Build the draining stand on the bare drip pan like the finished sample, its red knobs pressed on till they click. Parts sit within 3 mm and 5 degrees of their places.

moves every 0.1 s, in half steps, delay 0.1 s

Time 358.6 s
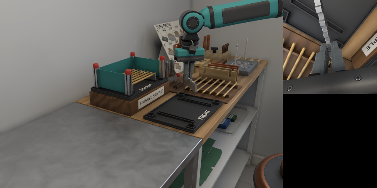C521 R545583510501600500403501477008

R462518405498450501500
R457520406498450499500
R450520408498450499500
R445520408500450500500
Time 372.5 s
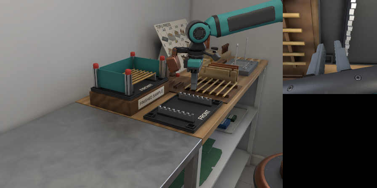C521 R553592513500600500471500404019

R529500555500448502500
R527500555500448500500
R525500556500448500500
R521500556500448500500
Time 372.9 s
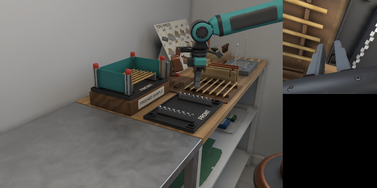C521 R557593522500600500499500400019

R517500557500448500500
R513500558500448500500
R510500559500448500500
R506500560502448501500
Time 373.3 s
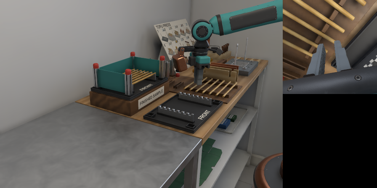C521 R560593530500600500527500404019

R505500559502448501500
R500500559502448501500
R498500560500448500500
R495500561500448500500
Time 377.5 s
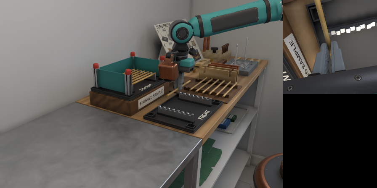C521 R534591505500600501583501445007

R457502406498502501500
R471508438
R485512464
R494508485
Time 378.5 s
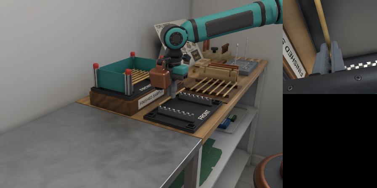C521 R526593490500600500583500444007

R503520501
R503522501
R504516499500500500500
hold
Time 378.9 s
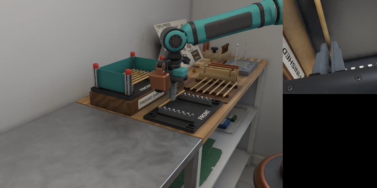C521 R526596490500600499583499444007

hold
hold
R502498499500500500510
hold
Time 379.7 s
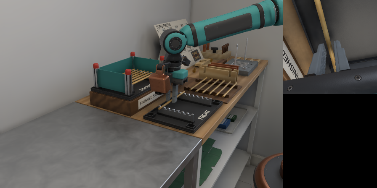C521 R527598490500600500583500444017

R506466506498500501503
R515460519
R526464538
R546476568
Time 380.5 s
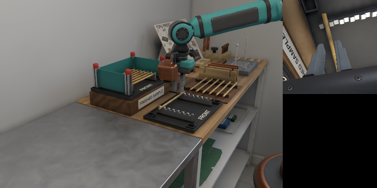C521 R536592505500600499583499444020

R586494628
R585496628
R585496629
R585496629
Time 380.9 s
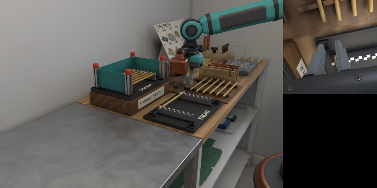C521 R549591525500600500584500445020

R582498625
R574504612
R560512592
R541524562
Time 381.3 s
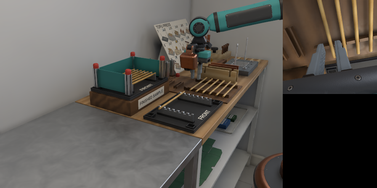C521 R561592544500600500584500445020

R524530537
R511524517
R506514506500498500500
hold
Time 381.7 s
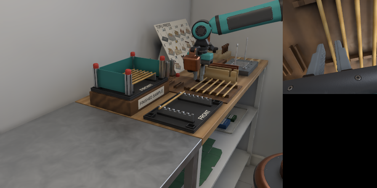C521 R565596550500600500584500445020

hold
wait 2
R503510501
R503520501
R503528501
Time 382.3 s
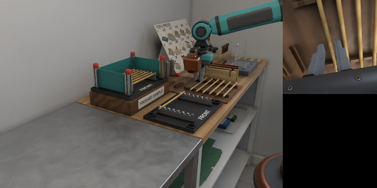C521 R565597550500600500584500446020

R502528499
R502520499
hold
hold
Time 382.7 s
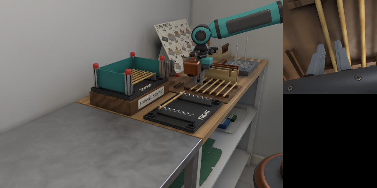C521 R565601550500600500584500446020

hold
R503498501500500500480
hold
hold
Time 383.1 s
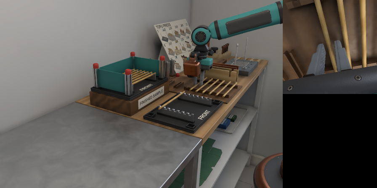C521 R565602550500600500584500446009

hold
R502488499
R502472499
R496454491501500502500
R489442476503500505500
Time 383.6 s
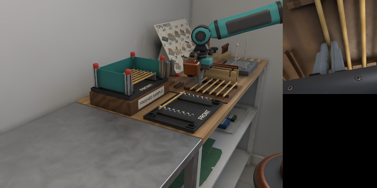C521 R565601550500600500584500446007

R476448451505500508500
R460462423509500513500
R447478399511502517500
R437490381513502520500
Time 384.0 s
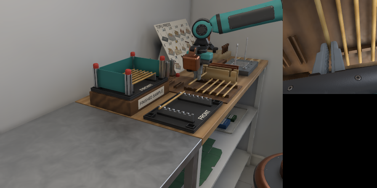C521 R561593544497600502584504446007

R433494372514502522500
R431496369513500523500
R431496366513500523500
R430496364513500523500
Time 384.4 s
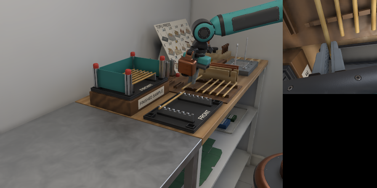C521 R551592526487599510582517446007

R430496364514500524500
R428494365514500524500
R432494372513500523500
R441496386512500521500
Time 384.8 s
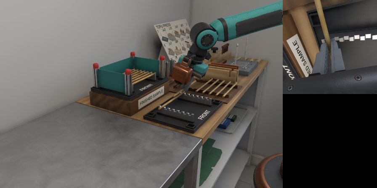C521 R540592505475595518579531447007

R453500408508500516500
R469508436505500511500
R483512463503500508500
hold
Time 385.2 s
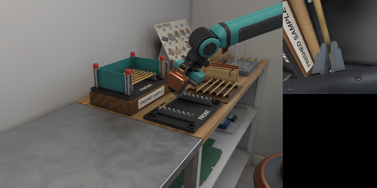C521 R531592489466591523576541449007

hold
hold
hold
R503504501
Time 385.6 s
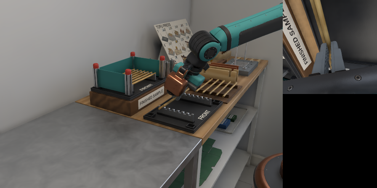C521 R530593487465591524575542449007

R503512501
R503520501
R503522501
R503516501
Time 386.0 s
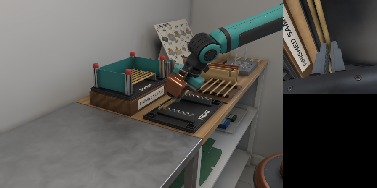C521 R530596487465591524575542449007

hold
hold
hold
hold
R502498499500498500510
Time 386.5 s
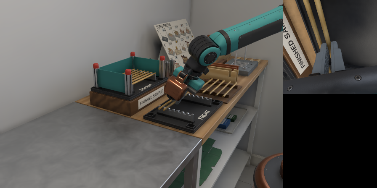C521 R530597487465591524575543449007

hold
R502494499
R503482501500500500500
R504468502500500500503
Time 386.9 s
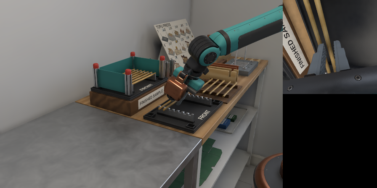C521 R530598487465591523576542450017

R509460511499500498500
R519458521498500497500
R534470545494500492500
R550482568492500488500
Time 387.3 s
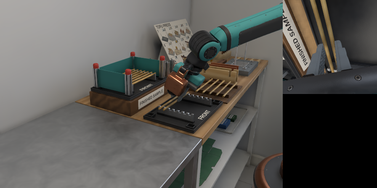C521 R531593488465591523576542450020

R564492590489500483500
R573496603488500482500
R579496609487500480500
R581498612487500480500
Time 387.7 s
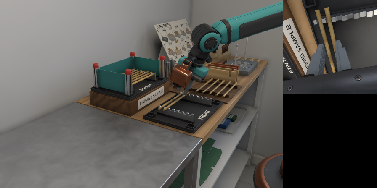C521 R539591500472594518579533448020

R582498614487500480500
R582498614487500480500
R582498614486500478500
R582498614487500477500
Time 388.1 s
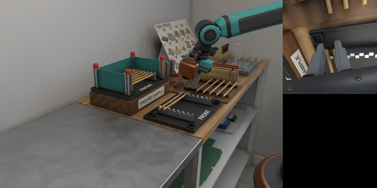C521 R551591518482598511582521446020

R581496612488500479500
R577498607490500481500
R569506591491500482500
R554518572493500486500
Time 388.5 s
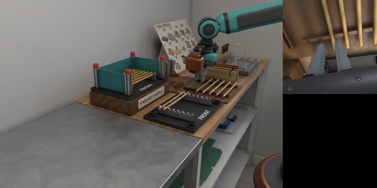C521 R563591535493600504583508446020

R535528546
R520530527498500494500
R510522512
hold
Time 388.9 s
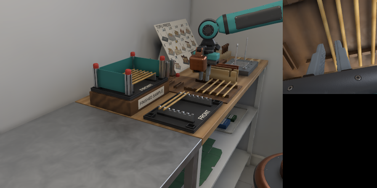C521 R570595545499600500584501445020

hold
hold
hold
R502510499
R502520499
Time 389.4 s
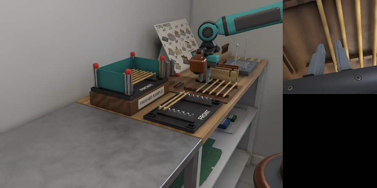C521 R571596545500600500584500445020

R502528499
R503528501
R503518501
hold
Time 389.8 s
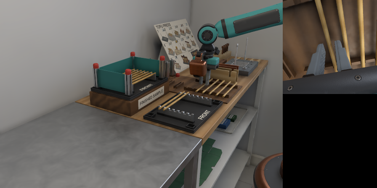C521 R571600545500600500584500445020

R502502499
hold
R502498499498500501480
hold
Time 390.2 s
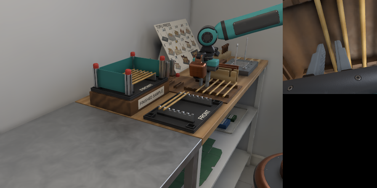C521 R571602545500600500584500445020

hold
hold
R503490501
R502474499
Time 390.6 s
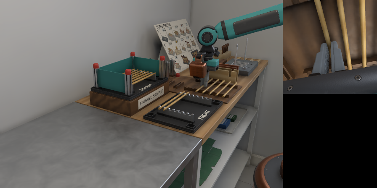C521 R571602545500600500584500445007

R497456492501500502500
R490442478503500505500
R475446454505500508500
R459462426509500513500
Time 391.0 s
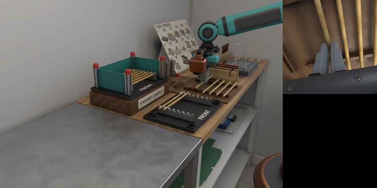C521 R570596544499600501584501445007

R443480401511500517500
R432490385513500520500
R428494375514500522500
R426496372513500523500
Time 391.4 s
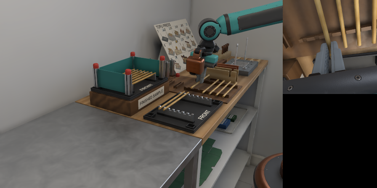C521 R561592529491599507583512446007

R425496370513500523500
R424496370513500523500
R426496369514500525500
R426496369514500524500
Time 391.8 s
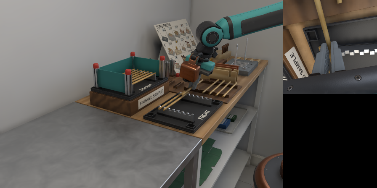C521 R549592509479597515581525447007

R430494376513500523500
R436496389510500519500
R450500413508500516500
R467508440505500511500
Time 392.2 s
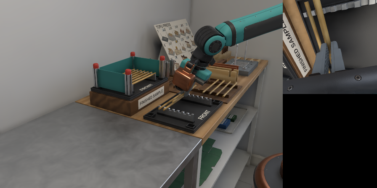C521 R538591491469593522577538449007

R482510466503500508500
hold
hold
R502500499
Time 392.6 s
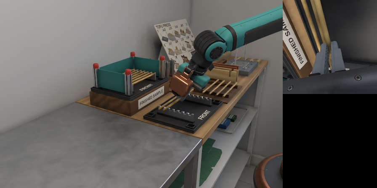C521 R534593485465591523575542450007

hold
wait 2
R502506499
R502514499
R502520499
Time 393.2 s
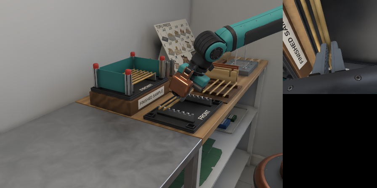C521 R534593485465591523575542450007

R503522501
R503516501
hold
hold
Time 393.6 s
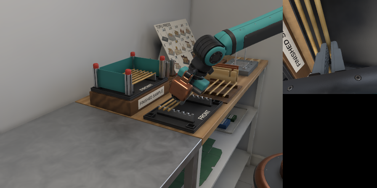C521 R534597485465591523575542450007

hold
R502500499500500500510
hold
hold
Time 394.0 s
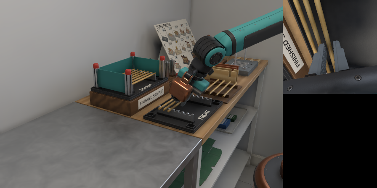C521 R534598485465591523575542450017

R503496501
R503488501
R503474501
R506462506500500500503
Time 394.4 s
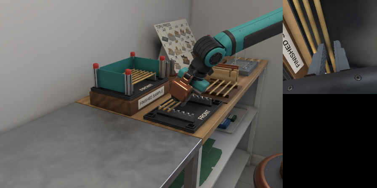C521 R534597485465591523575542450017

R514458514499500498500
R527464533497500495500
R544476555493500490500
R561488577491500487500
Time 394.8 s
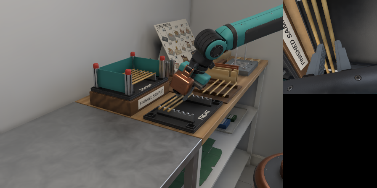C521 R536592487466591523576541449020

R575494594489498483500
R583498606487498480500
R586496611487498480500
R587498610486500478500
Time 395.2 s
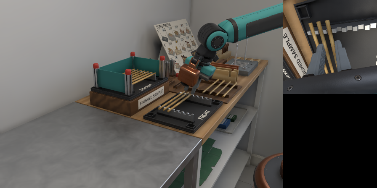C521 R547591502474595516580530448020

R587496611487500480500
R588498610487500480500
R588498612489500479500
R587498611489500479500
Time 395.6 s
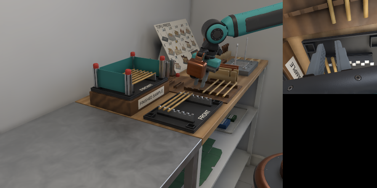C521 R560591519485598509582518446020

R585496609489500479500
R578502597490500480500
R565512582491500482500
R547522558
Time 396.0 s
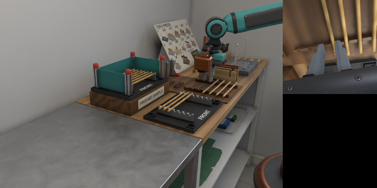C521 R573591535495600502584505446020

R530530535497500492500
R516528518
R507518507499500498500
R504508502
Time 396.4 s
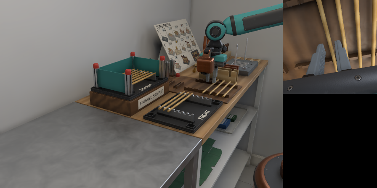C521 R577596541500600500584500446020

hold
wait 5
R500498500
hold
hold
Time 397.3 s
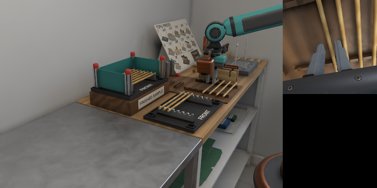C521 R577597541500600500584500446020

R502508499
R502520499
R502528499
R502528499
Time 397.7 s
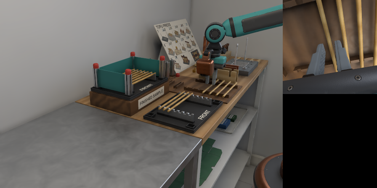C521 R577598541500600500584500446020

hold
R503510501
hold
hold
